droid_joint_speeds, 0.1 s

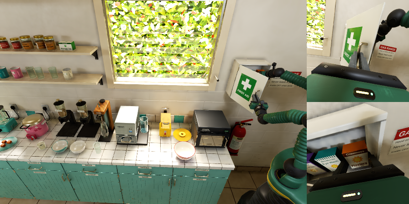R joints 18 26 26 61 -53 49 50, 718 -327 1581, 75 -44 -50, -51 -86 0, 64. L joints 1 3 17 131 -31 -54 20, 544 -49 1530, 76 -64 11, -64 -76 -1, 10. Torso joints 884. Base. Camera -84 1196 2228, 74 -39 -55, -46 -89 0

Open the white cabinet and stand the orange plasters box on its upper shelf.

[-0.02, 0.09, -0.01, -0.12, 0.00, 0.02, -0.05, 0.45, 0.00, 0.00, 0.00, 0.00, 0.00, 0.00, 0.00, 1.00, 0.000, 0.000, 0.000, 0.00]
